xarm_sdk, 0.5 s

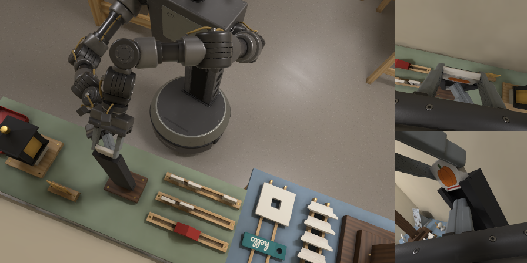R 705 107 357, 59 81 3, 77 -55 -31, 0. L 719 113 423, 68 14 -72, 20 -98 0, 57. Base. Camera 857 448 1227, -38 -16 -91, -54 84 7
right.set_servo_cartesian([705.0, 107.1, 357.1, -83.9, -71.6, -42.1])
right.set_gripper_position(0)
left.set_servo_cartesian([719.5, 112.9, 423.4, 179.7, -43.6, 12.0])
left.set_gripper_position(441)
base.move(0.0, 0.0, 0.0)

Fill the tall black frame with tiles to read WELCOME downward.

right.set_servo_cartesian([705.0, 107.2, 357.1, -83.9, -71.6, -42.1])
left.set_servo_cartesian([720.1, 112.8, 413.3, 179.7, -43.7, 12.0])
left.set_gripper_position(363)
